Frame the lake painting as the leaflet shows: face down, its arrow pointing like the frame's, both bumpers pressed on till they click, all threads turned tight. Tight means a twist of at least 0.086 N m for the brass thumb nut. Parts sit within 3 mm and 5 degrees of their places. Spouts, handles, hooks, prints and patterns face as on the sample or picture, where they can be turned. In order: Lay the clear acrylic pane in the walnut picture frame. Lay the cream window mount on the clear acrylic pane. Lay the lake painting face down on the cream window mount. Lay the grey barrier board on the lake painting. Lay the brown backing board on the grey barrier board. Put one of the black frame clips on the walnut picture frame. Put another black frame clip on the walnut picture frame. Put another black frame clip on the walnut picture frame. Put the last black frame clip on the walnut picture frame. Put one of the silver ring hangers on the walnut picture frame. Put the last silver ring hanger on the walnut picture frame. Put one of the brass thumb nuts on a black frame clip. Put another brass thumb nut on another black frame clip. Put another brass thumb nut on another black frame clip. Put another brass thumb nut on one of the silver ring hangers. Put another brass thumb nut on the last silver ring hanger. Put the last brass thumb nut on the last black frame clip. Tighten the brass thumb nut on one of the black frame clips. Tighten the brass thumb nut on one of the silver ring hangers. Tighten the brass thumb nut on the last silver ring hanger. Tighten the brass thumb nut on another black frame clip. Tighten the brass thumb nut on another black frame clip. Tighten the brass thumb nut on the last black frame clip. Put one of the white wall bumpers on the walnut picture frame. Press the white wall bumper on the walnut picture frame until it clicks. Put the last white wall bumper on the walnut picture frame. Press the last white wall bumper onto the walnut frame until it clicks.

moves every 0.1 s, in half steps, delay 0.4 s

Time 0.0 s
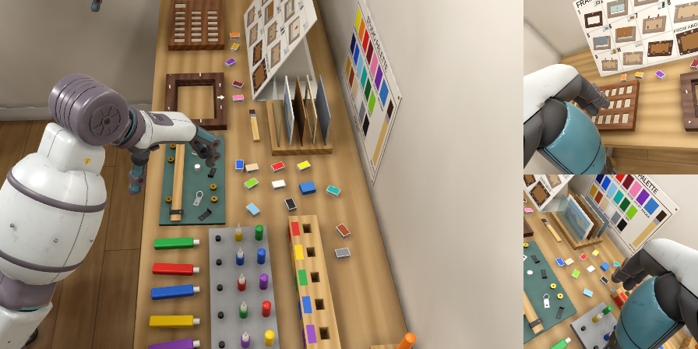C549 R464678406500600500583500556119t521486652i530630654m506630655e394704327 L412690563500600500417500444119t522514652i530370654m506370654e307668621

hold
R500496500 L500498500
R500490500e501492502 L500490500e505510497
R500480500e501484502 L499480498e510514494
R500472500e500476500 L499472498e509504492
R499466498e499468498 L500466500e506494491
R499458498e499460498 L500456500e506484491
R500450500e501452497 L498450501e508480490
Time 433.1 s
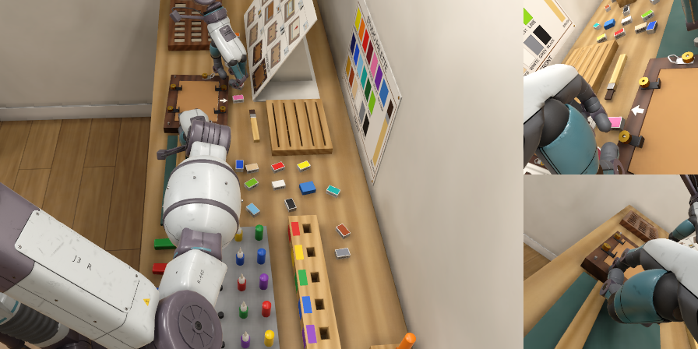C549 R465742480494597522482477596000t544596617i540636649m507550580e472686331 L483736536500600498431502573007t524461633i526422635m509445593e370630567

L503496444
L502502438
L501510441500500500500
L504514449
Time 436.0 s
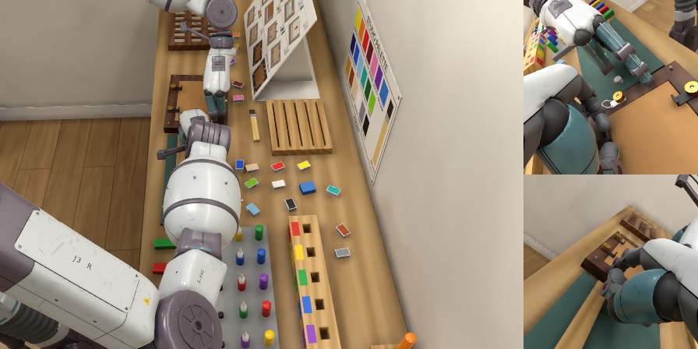C549 R465742480494597522482477596000t544596617i540636649m507550580e472685331 L476740511500600498498502600007t524461633i526422635m509445593e384636563

L521498511500442500500
L523502511499438498500
L523504511499438498500
Ri498476506 L521502511499442498500
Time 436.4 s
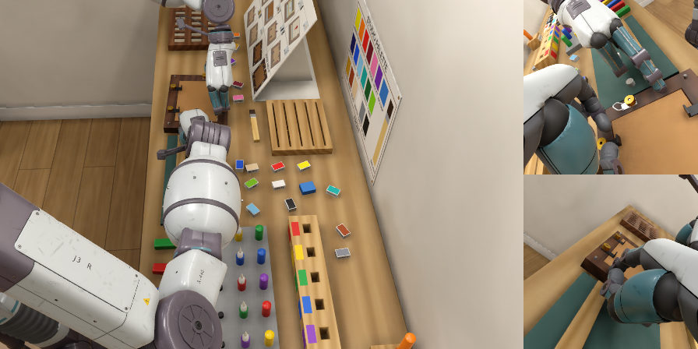C549 R465742480494597522482477596000t544596617i540636649m507550580e472685331 L478736512500600498477502597007t524461633i526422635m509445593e379634565

L517502508499452498500e488476507
L512502504499472498500
Ri497476506
hold
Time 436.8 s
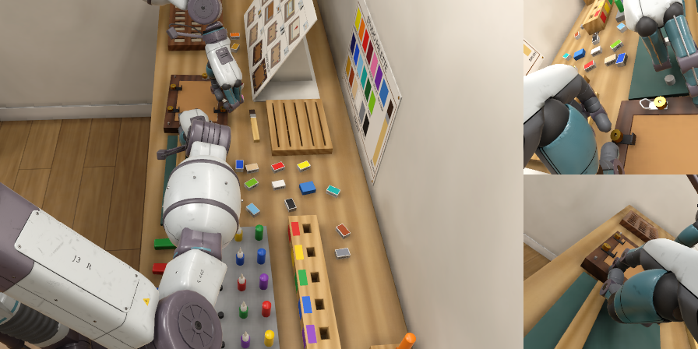C549 R465742480494597522482477596000t544596617i540636649m507550580e472685331 L482736513501600499436501577007t524461633i526422635m509445593e373631567

hold
L498504501500518500500t500502500i500498500
L498504497500538500500
L499504494500556500500
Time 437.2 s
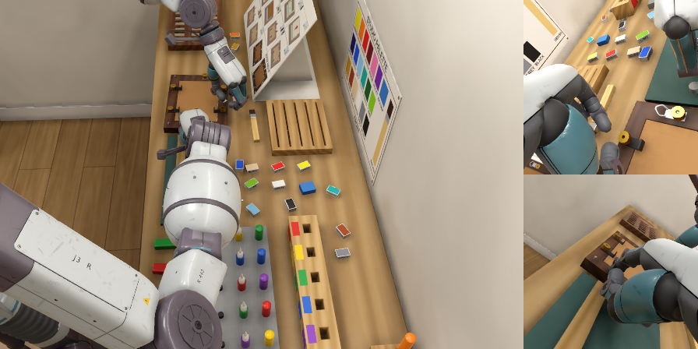C549 R465742480494597522482477596000t544596617i540636649m507550580e472685331 L484736514501600499427502568007t524461633i526422635m509445593e373629567

L498504492500566500500
L496506490499570503500
L496506490499568503500
L500508493501554502500
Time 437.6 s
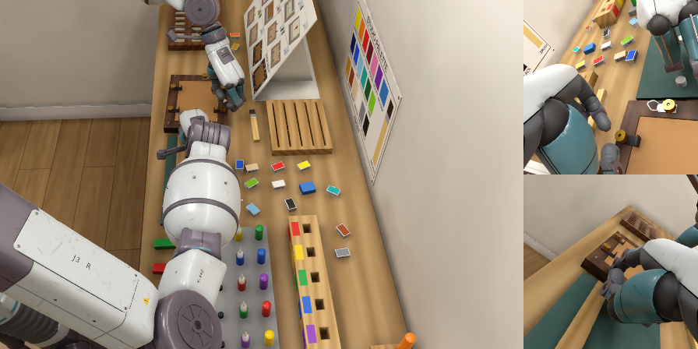C549 R465742480494597522482477596000t544596617i540636650m507550580e472685331 L483736513502600499447502585009t524463633i526421635m509445593e376632566

L500514496501538502500
L500516500501520502500
L500516500
L493512493
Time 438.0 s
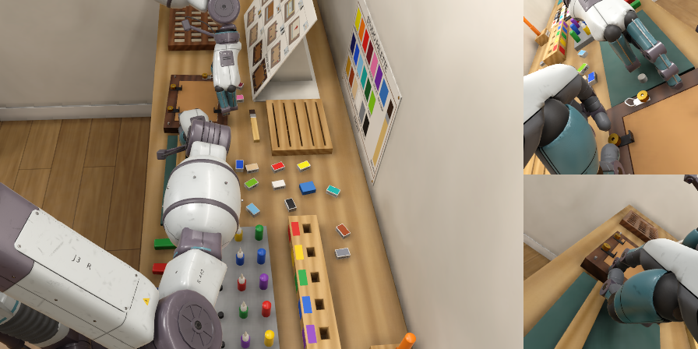C549 R465742480494597522482477596000t544596617i540636649m507550580e472685331 L481737511501600498492502600010t524463633i526420635m509445593e386636562

L487506487
L495504489
L510504494
L520504495t500498499
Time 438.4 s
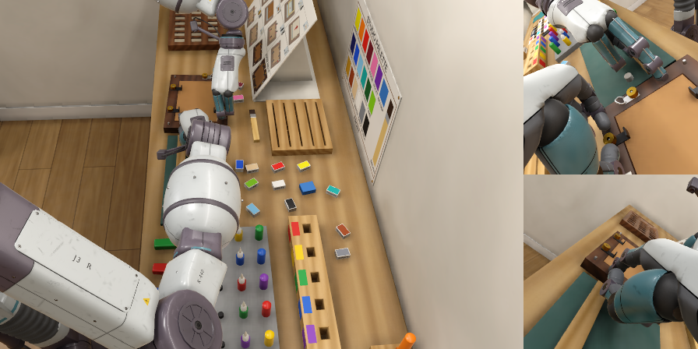C549 R465742480494597522482477596000t544596617i540636649m507550580e472685331 L481740509501600498501502600010t524463633i526420635m509445593e388638561

L525504492
L524504490t498497499
L521504492t498495499
L510504517
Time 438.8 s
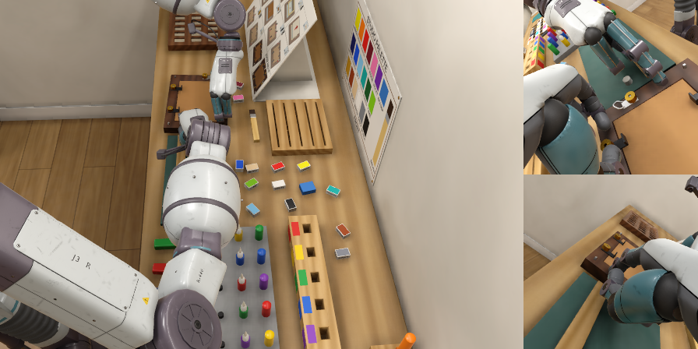C549 R465742480494597522482477596000t544596617i540636650m507550580e472685331 L481740508501600498500502600012t526465634i526420635m509445593e389638561

Ri497477506 L500502542t500495499
L494502539t500498499
L490502518t500501500
L489504505i500501500e493492507
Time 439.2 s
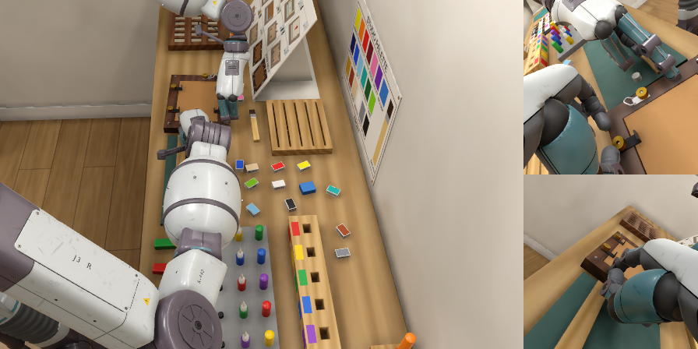C549 R465742480494597523482477596000t544596617i540636649m507550580e472685331 L485740508500600498501502600009t524463633i526420635m509445593e392639559

L486504504
L485504507i500504499
L484504505
Ri497475506 L487506487i501505498
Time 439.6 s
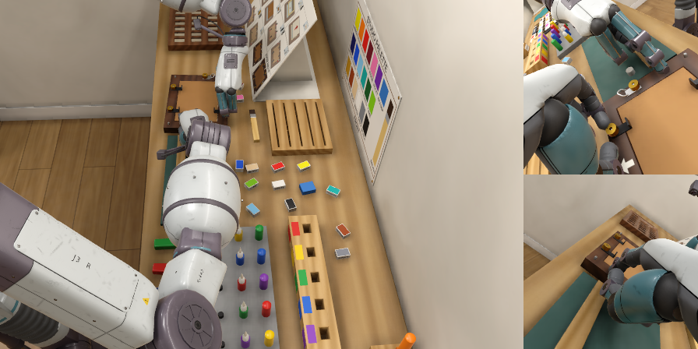C549 R465742480494597522482477596000t544596617i540637649m507550580e472685331 L482740513501600498500502600010t524462633i526418636m509445593e390637561

L495506468i501506498
L507504472i500502499
Ri498476506 L516502488i500499500
L523502495498500501500t500499500i500498501
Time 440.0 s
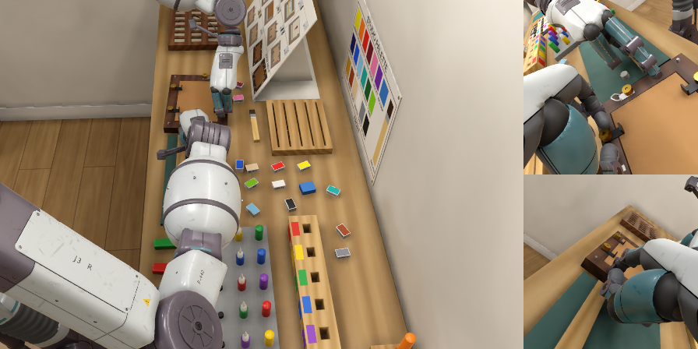C549 R465742480494597522482477596000t544596617i540636649m507550580e472686331 L479740512501600498500502600009t524462633i526421635m509445593e387637562

L525504494
L523504491
L519504493t499496498
Ri497477507 L510504517
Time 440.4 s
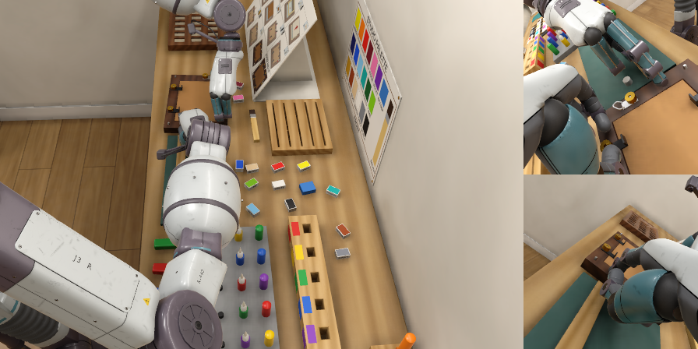C549 R465742480494597522482477596000t544596617i540636650m507550580e473686331 L481740508501600498500502600012t525465634i526422635m509445593e389637561

L500504542t500495498
Ri497476507 L492502540t500498500
Ri497476507 L490504518t500500501
L494504506t500501501
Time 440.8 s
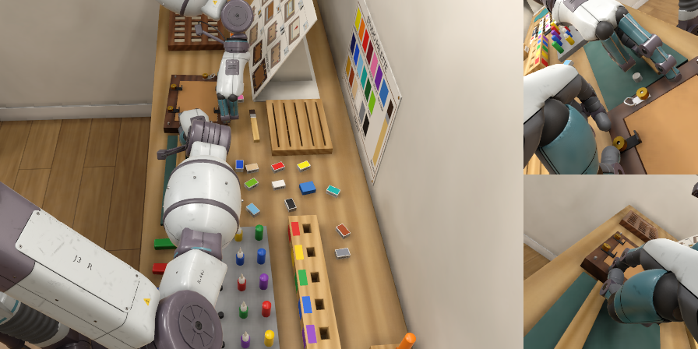C549 R465742480494597522482477596000t544596617i540636649m507550580e472686331 L485740508500600498501502600010t524463633i526421635m509445593e392638560

Ri497477506 Li500502499
Ri497478506 Lt500501500i500503499
hold
Ri497477506 L499506506
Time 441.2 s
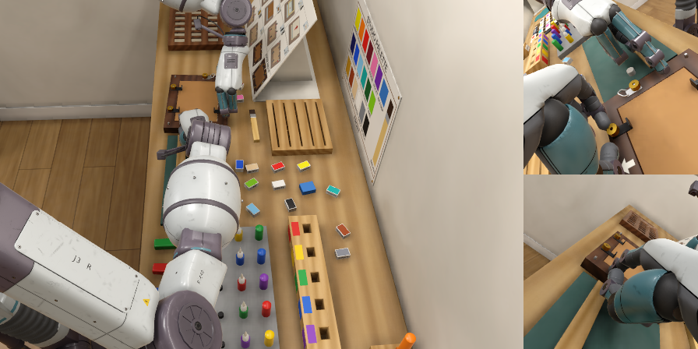C549 R465742480494597522482477596000t544596617i540637650m507550580e472686331 L483740513500600498500502600009t524462633i526419636m509445593e390638561

L493506504i500504499
L487506506
L484504508i501505498
Ri498476506 L484504505
L490506487
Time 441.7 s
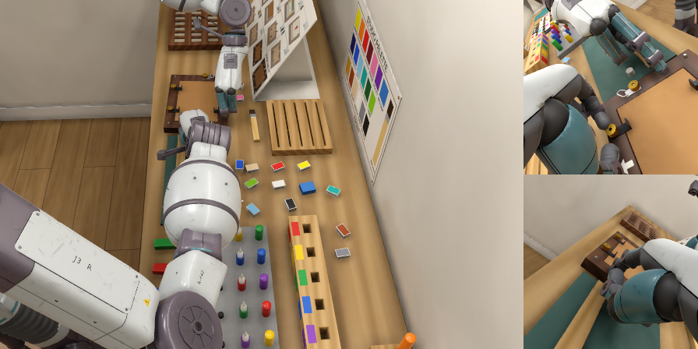C549 R465742480494597523482477596000t544596617i540637650m507550580e472686331 L482740512500600498500502600010t524462633i526419636m509445593e390638561

L496506470i501506498
Ri498476505 L505504474i500502499
L516502488i499498501
Ri497477505 L523502495
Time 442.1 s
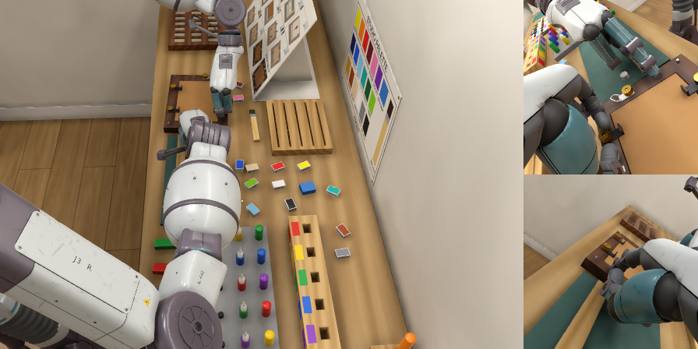C549 R465742480494597522482477596000t544596617i540636650m507550580e472686331 L479740511500600498500502600009t524462633i526422635m509445593e387637562

L525502494
Ri497476506 L523504491t499496498i500499500
L519504493t498496498i500499500
L509504515t499495498
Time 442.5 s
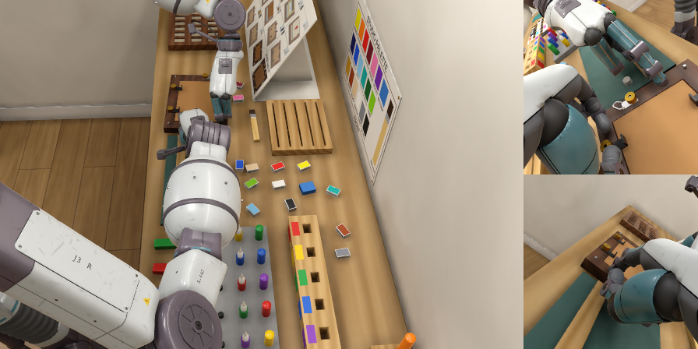C549 R465742480494597522482477596000t544596617i540636649m507550580e472686331 L481740508500600498500502600011t525465634i526422635m509445593e389638561

L502502541
L494502539t500498499
L490504518t501501500
L487504506t501502501
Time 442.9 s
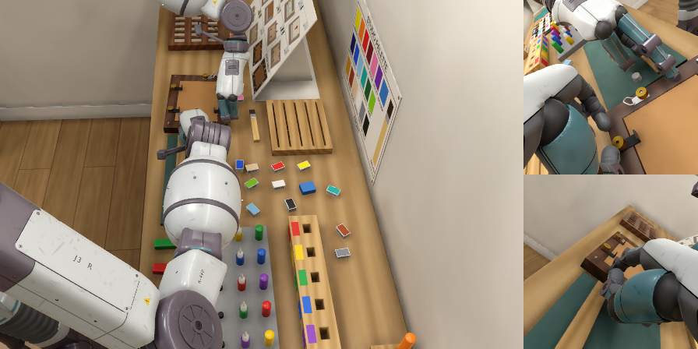C549 R465742480494597522482477596000t544596617i540636649m507550580e472686331 L484740508500600498501502600009t523463633i526421635m509445593e392639560

Ri497475507 L484504505
L485504507i500503499
Ri497475507 L486506504i501504499
L489506486i501505499e497492502
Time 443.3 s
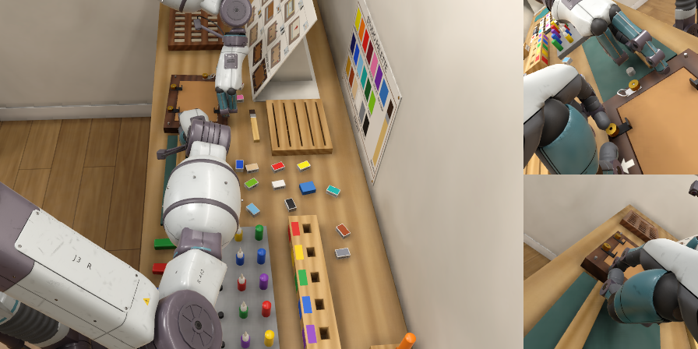C549 R465742480494597522482477596000t544596617i540636649m507550580e472686331 L482740513500600498500502600010t524462633i526418636m509445593e389638561

L496506470
L508502474
L513504487i500499500
L520502495
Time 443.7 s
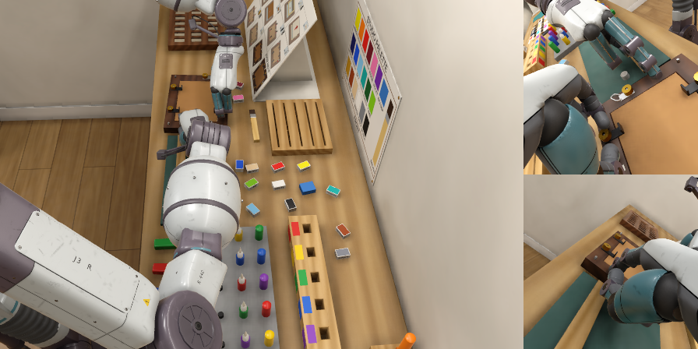C549 R465742480494597522482477596000t544596617i540636649m507550580e472685331 L479740511500600498500502600010t524463633i526421635m509445593e387637562

L525502494t498498499
L524504493t498496498
L519504493t498495498
L509504515
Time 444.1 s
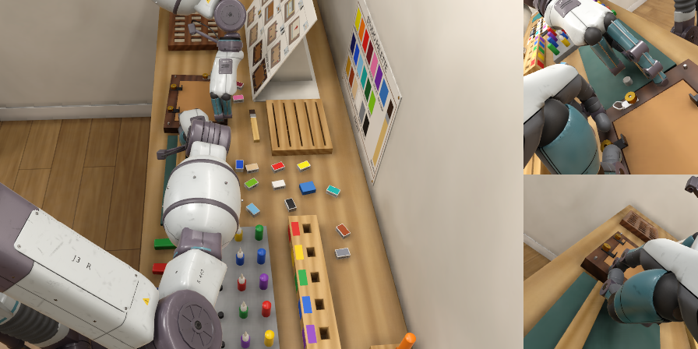C549 R465742480494597522482477596000t544596617i540636650m507550580e472685331 L481740508500600498500502600012t526466634i526422635m509445593e389637561

L501504539t499495498
L494502539t500498499
L489504521t501501500
L488504507t501502501
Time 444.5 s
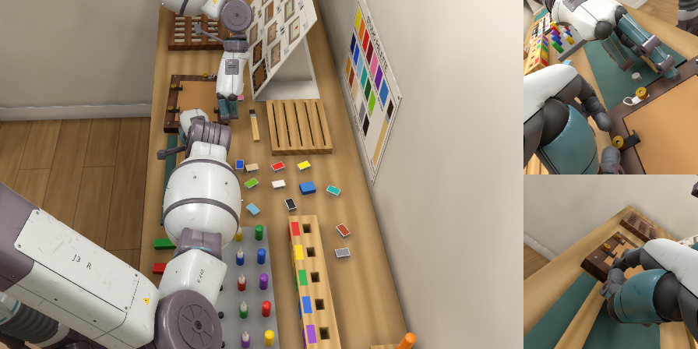C549 R465742480494597523482477596000t544596617i540636650m507550580e472685331 L484740508500600498501502600009t524463633i526421635m509445593e392638560

L484506505
L483506506
L487506506i500504499
L498506497
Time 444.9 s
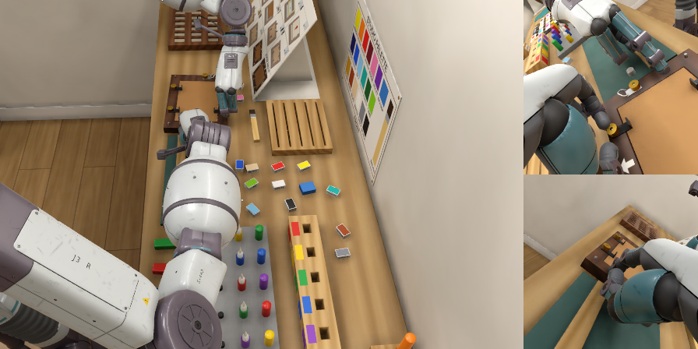C549 R465742480494597522482477596000t544596617i540636650m507550580e472685331 L483739513500600498500502600010t524462632i526418636m509445593e390637561

L509506485i501506499
Ri497475506 L512504488
Li500501500
Li500498500
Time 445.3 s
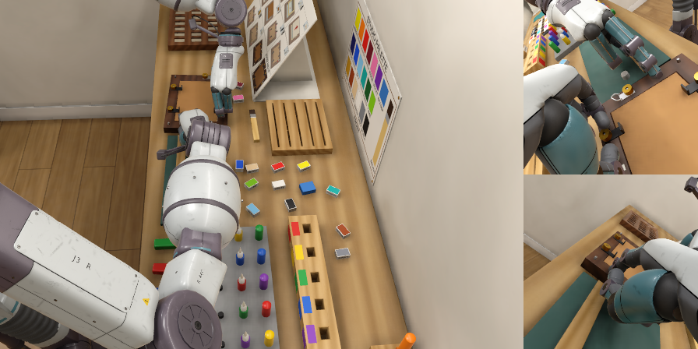C549 R465742480494597522482477596000t544596617i540636650m507550580e472685331 L480740512500600498500502600011t524463633i526419636m509445593e388637561

L501504502
L500504500
L493504493
L488504484
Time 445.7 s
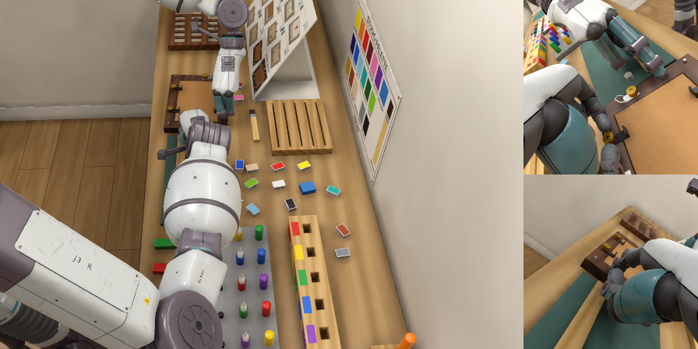C549 R465742480494597522482477596000t544596617i540636650m507550580e472685331 L481740510500600498500502600009t524463633i526423635m509445593e389637561

L497504488
L512502493t500499500
L520502495
L525502494t499497499
